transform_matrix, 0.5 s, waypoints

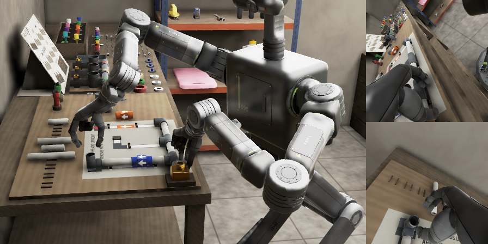R 558 -196 949, 6 8 -99, 80 -60 0, 42, tips 15 18 125, 24 75 125, 7 75 126, -10 41 66, -21 40 59. L 320 -33 895, 19 -9 -98, 43 90 0, 52, tips 14 -13 125, 24 -80 126, 6 -80 126, -10 -40 66, -22 -39 59. Base. Camera 1094 1047 1571, -53 -76 -38, -82 57 2
right matrix: 0.592 0.803 0.061 0.558 0.799 -0.595 0.084 -0.196 0.104 0.000 -0.995 0.949; gripper: 0.042; thumb: 0.015 0.018 0.125; index: 0.024 0.075 0.125; middle: 0.007 0.075 0.126; ring: -0.010 0.041 0.066; little: -0.021 0.040 0.059
left matrix: -0.885 0.427 0.186 0.320 0.417 0.904 -0.092 -0.033 -0.207 -0.004 -0.978 0.895; gripper: 0.052; thumb: 0.014 -0.013 0.125; index: 0.024 -0.080 0.126; middle: 0.006 -0.080 0.126; ring: -0.010 -0.040 0.066; little: -0.022 -0.039 0.059
base: 0.000 0.000 0.000

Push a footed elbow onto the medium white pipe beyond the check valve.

right matrix: 0.030 1.000 0.005 0.565 0.989 -0.031 0.143 -0.206 0.143 0.001 -0.990 0.948; thumb: 0.015 0.019 0.125; middle: 0.006 0.075 0.126
left matrix: -0.885 0.426 0.186 0.320 0.416 0.905 -0.092 -0.033 -0.208 -0.004 -0.978 0.895; gripper: 0.053; thumb: 0.015 -0.013 0.125; index: 0.024 -0.081 0.126; ring: -0.010 -0.041 0.065
